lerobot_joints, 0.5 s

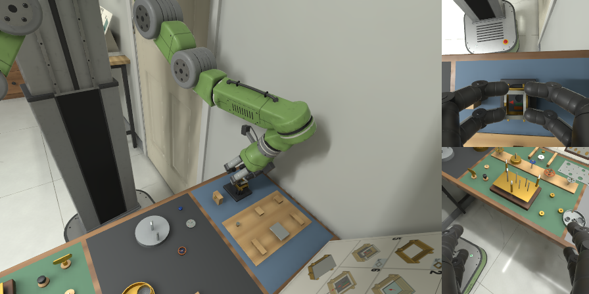R joints 87 -33 58 79 108 -153 54, 255 -445 139, 61 28 -74, 46 -89 5, 126, tips 18 -74 147, 18 74 147, -18 74 147, -18 -74 147. L joints 7 19 27 47 67 -155 -39, 487 246 57, -38 -6 -92, 12 99 -12, 16, tips 18 17 129, 18 -15 129, -18 -19 131, -18 19 131. Torso joints 826. Base. Camera 769 -153 527, -54 58 -61, 66 74 12
{"right_j1.pos": 86.5, "right_j2.pos": -32.7, "right_j3.pos": 57.9, "right_j4.pos": 79.2, "right_j5.pos": 108.2, "right_j6.pos": -152.8, "right_j7.pos": 54.4, "right_grip.pos": 100, "right_thumb_x.pos": 18.4, "right_thumb_y.pos": -73.8, "right_thumb_z.pos": 146.7, "right_index_x.pos": 18.4, "right_index_y.pos": 73.6, "right_index_z.pos": 146.7, "right_middle_x.pos": -18.4, "right_middle_y.pos": 73.6, "right_middle_z.pos": 146.7, "right_ring_x.pos": -18.4, "right_ring_y.pos": -73.7, "right_ring_z.pos": 146.7, "left_j1.pos": 7.4, "left_j2.pos": 18.8, "left_j3.pos": 26.7, "left_j4.pos": 47.3, "left_j5.pos": 67.0, "left_j6.pos": -154.9, "left_j7.pos": -39.5, "left_grip.pos": 13, "left_thumb_x.pos": 18.4, "left_thumb_y.pos": 17.0, "left_thumb_z.pos": 129.5, "left_index_x.pos": 18.4, "left_index_y.pos": -15.1, "left_index_z.pos": 128.8, "left_middle_x.pos": -18.4, "left_middle_y.pos": -19.4, "left_middle_z.pos": 130.8, "left_ring_x.pos": -18.4, "left_ring_y.pos": 19.1, "left_ring_z.pos": 130.8, "t1.pos": 826.2, "forward.pos": 0.0, "left.pos": 0.0, "turn_left.pos": 0.0}

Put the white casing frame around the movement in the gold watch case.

{"right_j1.pos": 86.6, "right_j2.pos": -32.7, "right_j3.pos": 57.9, "right_j4.pos": 79.2, "right_j5.pos": 108.2, "right_j6.pos": -152.9, "right_j7.pos": 54.4, "right_grip.pos": 100, "right_thumb_x.pos": 18.4, "right_thumb_y.pos": -73.8, "right_thumb_z.pos": 146.7, "right_index_x.pos": 18.4, "right_index_y.pos": 73.6, "right_index_z.pos": 146.7, "right_middle_x.pos": -18.4, "right_middle_y.pos": 73.6, "right_middle_z.pos": 146.7, "right_ring_x.pos": -18.4, "right_ring_y.pos": -73.6, "right_ring_z.pos": 146.7, "left_j1.pos": 8.4, "left_j2.pos": 16.1, "left_j3.pos": 26.0, "left_j4.pos": 52.5, "left_j5.pos": 66.1, "left_j6.pos": -151.6, "left_j7.pos": -42.7, "left_grip.pos": 13, "left_thumb_x.pos": 18.4, "left_thumb_y.pos": 17.0, "left_thumb_z.pos": 129.5, "left_index_x.pos": 18.4, "left_index_y.pos": -14.9, "left_index_z.pos": 128.7, "left_middle_x.pos": -18.4, "left_middle_y.pos": -14.4, "left_middle_z.pos": 128.3, "left_ring_x.pos": -18.4, "left_ring_y.pos": 14.1, "left_ring_z.pos": 128.3, "t1.pos": 826.2, "forward.pos": 0.0, "left.pos": 0.0, "turn_left.pos": 0.0}
